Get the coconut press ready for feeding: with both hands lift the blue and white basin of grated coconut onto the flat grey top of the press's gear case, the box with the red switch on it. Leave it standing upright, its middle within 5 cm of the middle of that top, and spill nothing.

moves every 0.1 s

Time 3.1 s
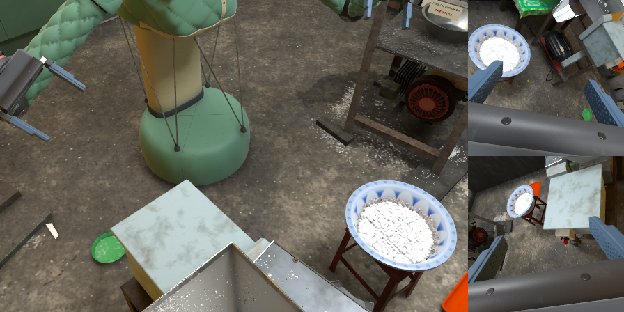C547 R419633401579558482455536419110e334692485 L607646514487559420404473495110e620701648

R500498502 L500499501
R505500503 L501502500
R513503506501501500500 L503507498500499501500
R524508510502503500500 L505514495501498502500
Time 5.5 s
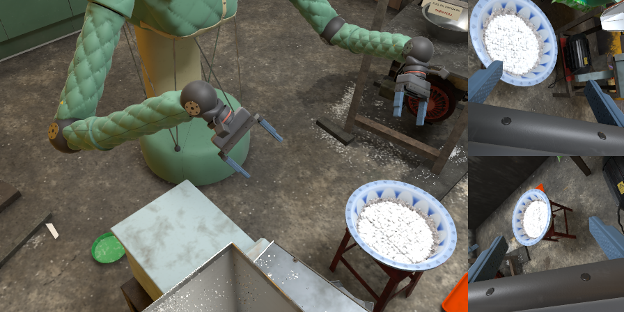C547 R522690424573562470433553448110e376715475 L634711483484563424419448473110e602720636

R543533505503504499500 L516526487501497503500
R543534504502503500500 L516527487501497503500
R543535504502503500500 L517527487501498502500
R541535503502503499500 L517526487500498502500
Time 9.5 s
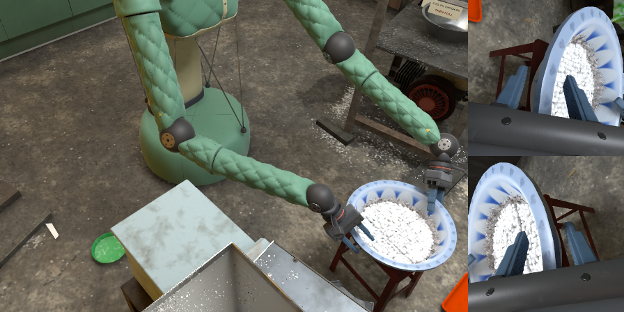C547 R602778417569564466428559464050e453735496 L665778448483564425429439464050e595707582

R499499500
R499499500500500500460 L499497501500500499460
R499499500500500500460 L499497501500500499460
R500498501500500500471 L499497501500500500471
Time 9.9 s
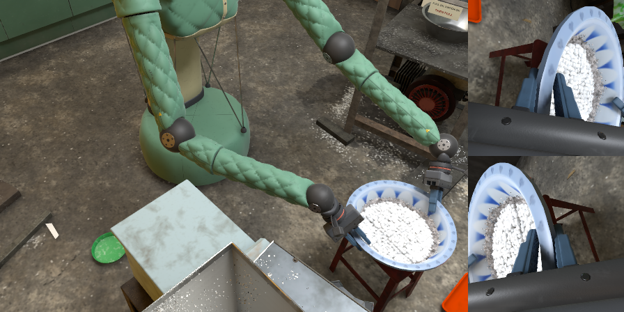C547 R602778416569564466428559464021e453735496 L664778448483564425429440465021e595707582

hold
R499497500 L500497501
R499493500 L500493501
R499488500 L500488501
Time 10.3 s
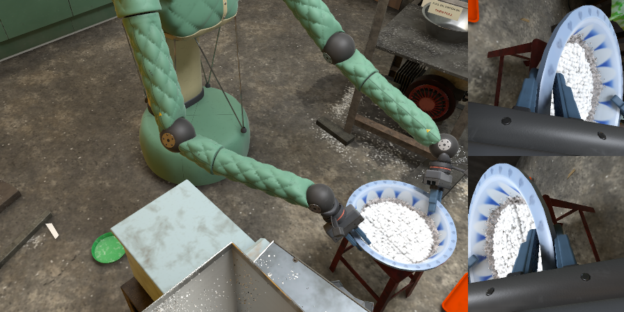C547 R602778416569564467428559465020e453735496 L664778448482563425429439466021e595707583

R499479501 L500478501e501498497
R499473501 L501471500
R499471501 L501469500
R499475501 L501474500
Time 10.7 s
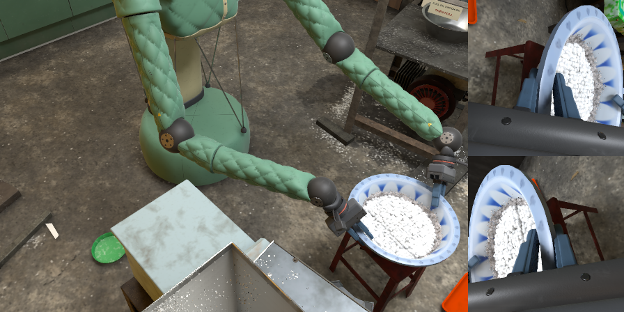C547 R602769416569564466428560465020e452734495 L664769448482563425429439466020e596709586

R499484501 L501483500
hold
hold
R498497501 L500495500
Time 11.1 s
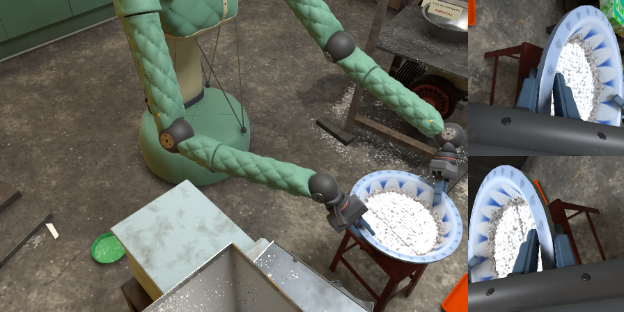C547 R602766416569564466428559465020e452734494 L664766448481563425429439466020e597709588

hold
R495493500 L497491500
R492488500 L494486499
R486480499 L488478498
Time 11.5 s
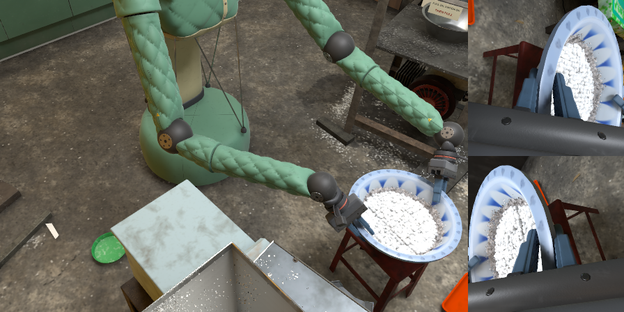C547 R601764416569564466428559465020e451734494 L663765448482563425429439466020e597710589

R482473499 L484471497
R477466497 L479464496
R473461497 L475459496e497506506
R469458496 L471455495e497506504
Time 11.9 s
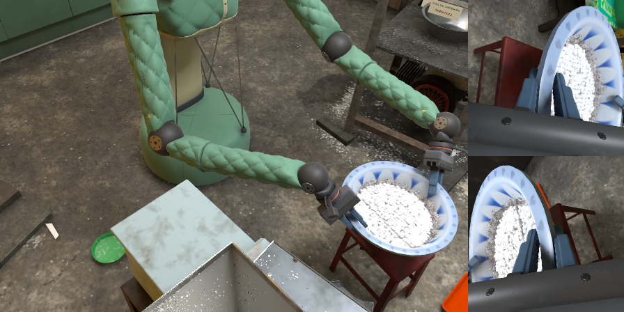C547 R592751415569564466428560465020e443734491 L654752447482564425429439466020e596714595

R466454496e474494483 L468452495e498504504
R465454496e474492483 L467451495e499501502
R464452495498499500500e474491483 L466450495500499499500e499500499
R464454495 L466450494
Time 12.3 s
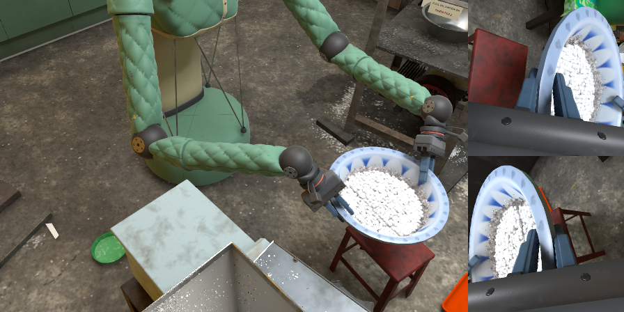C547 R577733413569564466428560465020e430732486 L640733444482563425428439466020e596716599

R463453494 L465451494
R463453494 L464451494
R462454494 L463452494
R461455495498500501500 L463453494e497495485
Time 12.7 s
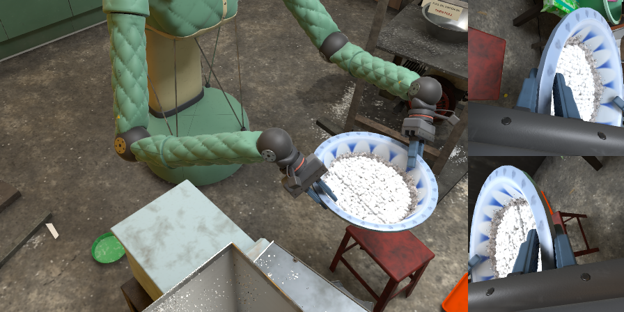C547 R562714410570563466428560465020e419728479 L625715442483563425428439465020e596716598

R461456494 L463452494e496495483
R460457493 L462453494500500499500e496494481
R459458493 L461454493
R458459492 L460456492
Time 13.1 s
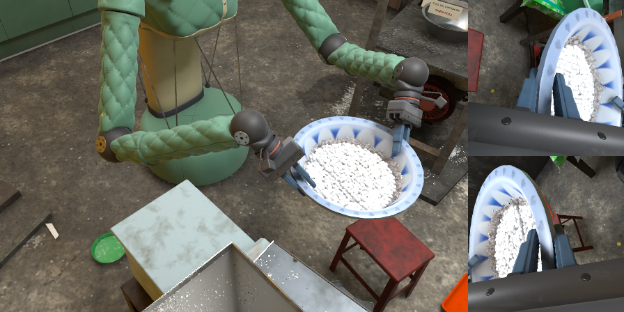C547 R545697407570563466428561465021e407723474 L608697438483563424428439466020e594715592

R458460492498500501500 L459457492
R457461491 L458458491
R455461490497500501500 L457460490501500499500
R455464489 L457463489e489490470
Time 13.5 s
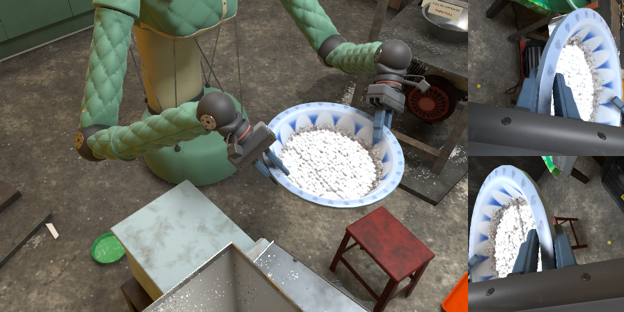C547 R529683404570563466428561466021e394716469 L592683435483563424428440466020e591711584

R455467488 L456464488
R453469487498500501500 L454467487
R451471486 L453469486500500499500
R451473484497500501500 L453472485
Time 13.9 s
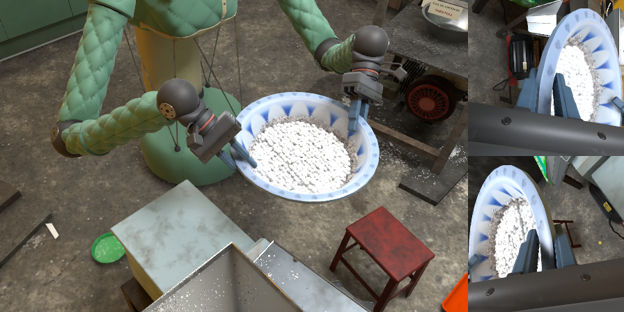C547 R507669397570563465429561466021e380709466 L571669428483563424427440467020e586707572

R451476483e470486502 L452475484e479488467
R450479481 L451478482e476488466
R449483480498500501500 L451481480501501499500e476487467
R448487479 L450485479
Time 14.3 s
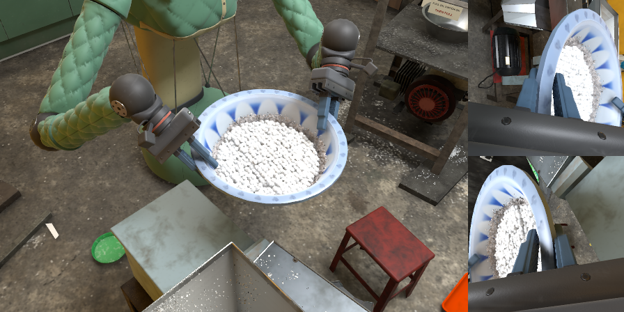C547 R486662389570562465429561465021e367703468 L550661419483562424427440467020e577704559

R448490477 L449489478
R450494476 L451493477
R450497475498501501500e482497509 L451497476e484480474
R451502474e486500510 L451502475e501469477
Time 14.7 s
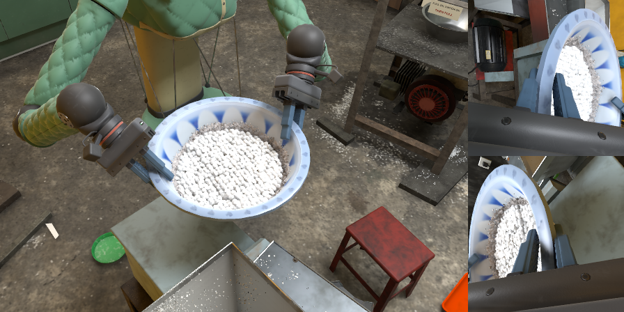C547 R467660380570562465429561465021e356700472 L531659410483562424427440468020e567698549

R452506474497501502500e487500509 L453506474e505465477
R457510476 L458510476e500468478
R461514477 L462513478e494474479
R469515481 L470514482e496476483
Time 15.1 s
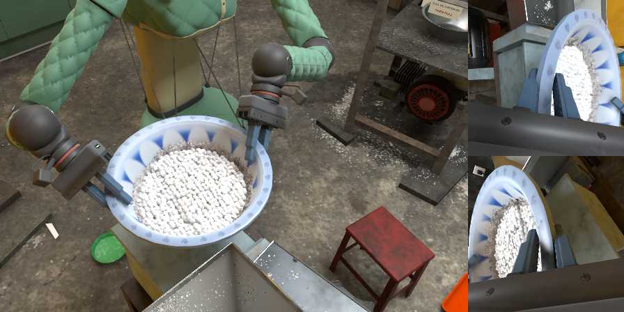C547 R446665367570562464428561465021e351700476 L509664397482562424427440468020e568687541

R476516485 L477516486e492484486
R484514490 L485514491e494487490
R488514494 L489514495e500486492
R493510497 L494510498e502487494
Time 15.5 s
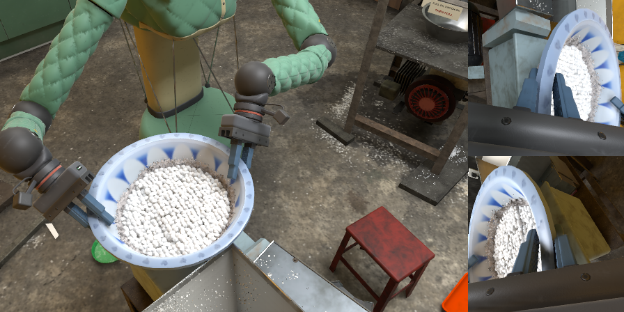C547 R438673362570562464428560465021e350702479 L501672392482562424427440468020e568682538

R496507499 L497508500e498494495
R498504500 L499505501e495498496
R499503501 L500504502e495499496
R500500501497499501500 Le495497496
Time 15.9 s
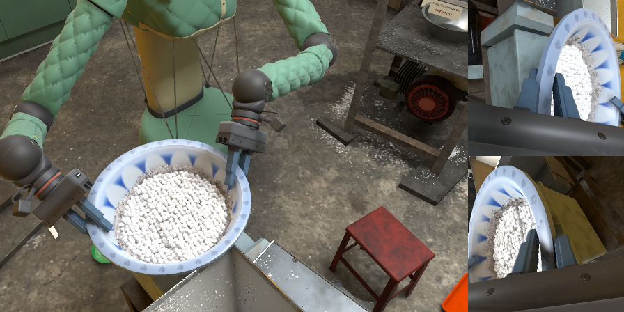C547 R437677361569562463428560465021e350704480 L500676391482562423427439468020e569682538

hold
L501499501
hold
hold
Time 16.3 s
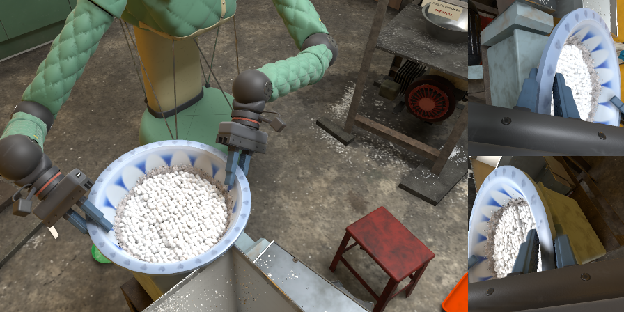C547 R437677361569562463428560465021e350704481 L500676392482561423427439469020e569682538

hold
R500500501500499500529 L501500501502499499530
hold
R500500501500499501500
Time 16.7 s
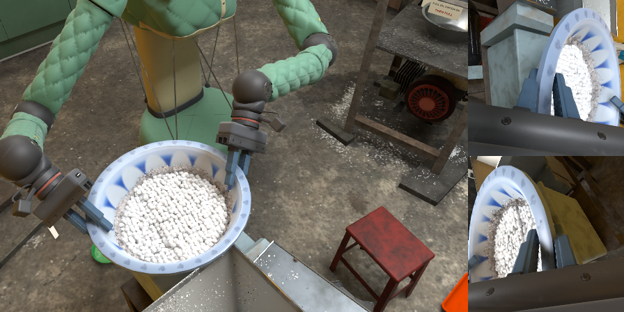C547 R437677361570561463428561465021e351704481 L500676392482561423427439469020e568683538

hold
hold
hold
R497494503499500500517 L500495505501500500517
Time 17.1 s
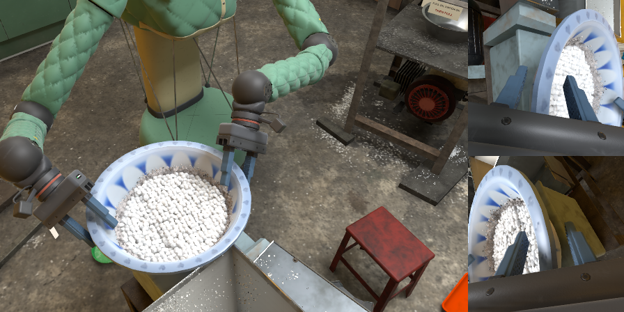C547 R437677361569562464428560465050e350704480 L501677391483563424427440467050e568682538

R492490506 L501491510
R486484509500500500540 L503484517500500500540
R480478512500500500540 L506478523500500500540
R475472514500500500522 L507473528500500500522
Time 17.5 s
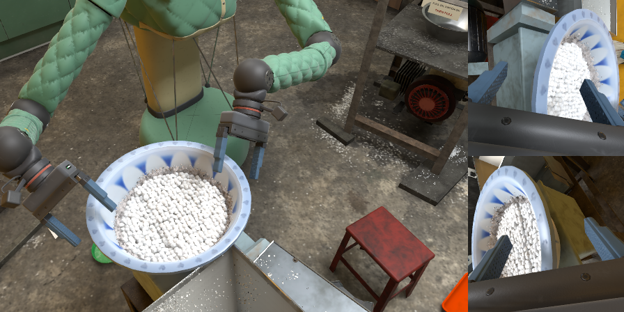C547 R431672364569562463428560465107e347702482 L502671397483563424427441467107e572681540

R472469516 L507468532
R472468515 L507468531
R476470514e493494500 L506470527
R481475511 L505475522
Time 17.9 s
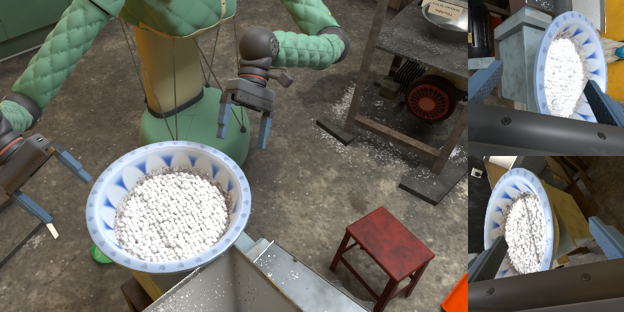C547 R420660370569562463428560465110e342699484 L505659410483563424427441467110e580680544

R487481508 L503481516
R492488505 L502488509
R496494503
hold
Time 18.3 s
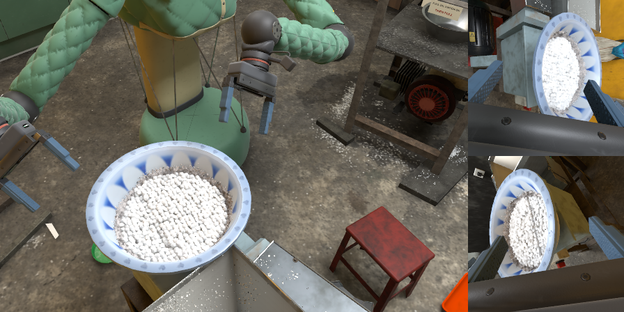C547 R416655372569562464428560465110e340698484 L506654414483563424427441467110e582678544

L500499502
L500498502
hold
hold
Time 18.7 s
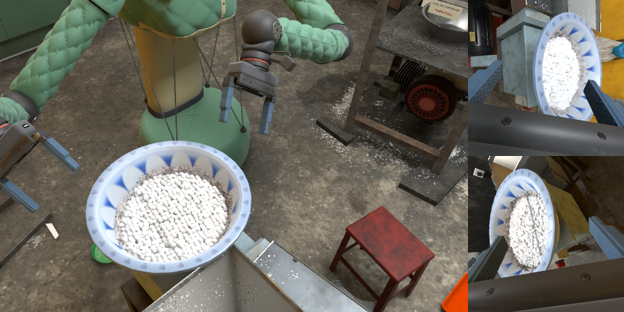C547 R416655372569562464428560465110e340698484 L506654414483563425427441467110e582678544

R501497503 L500498502
hold
L501498502
hold
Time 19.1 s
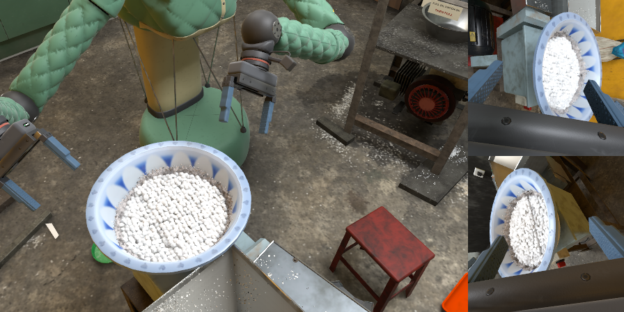C547 R416655373569562464428560465110e340698484 L506654414483563425427441467110e582678544

hold
hold
hold
hold
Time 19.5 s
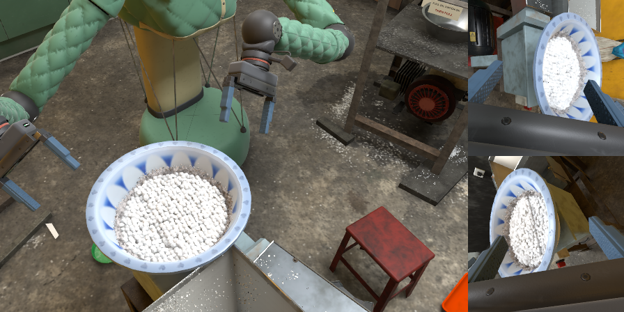C547 R416655373569562464428560465110e340698484 L506654414483563425427441467110e582678544

hold
hold
hold
hold
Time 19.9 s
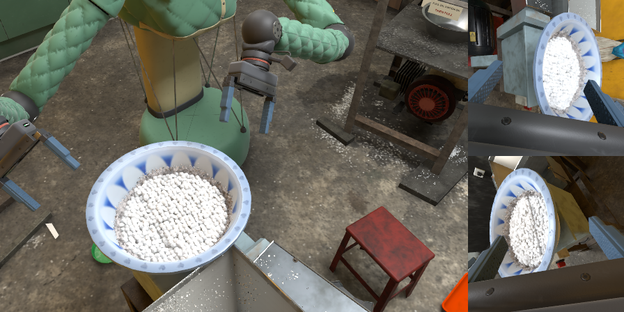C547 R416655373569562464428560465110e340698484 L506654414483563425427441467110e582678544

hold
hold
hold
hold
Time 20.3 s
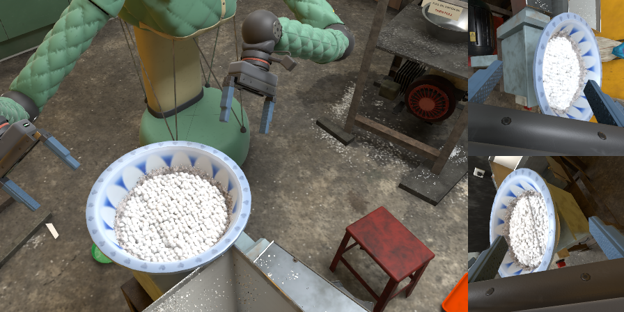C547 R416655373569562464428560465110e340698484 L506654414483563425427441467110e582678544

hold
hold
hold
hold
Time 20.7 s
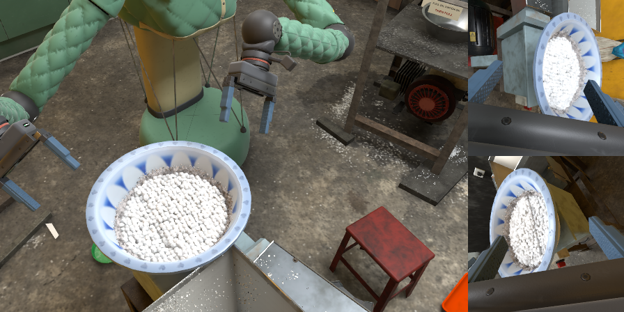C547 R416655373569562464428560465110e340698484 L506654414483563425427441467110e582678544

done
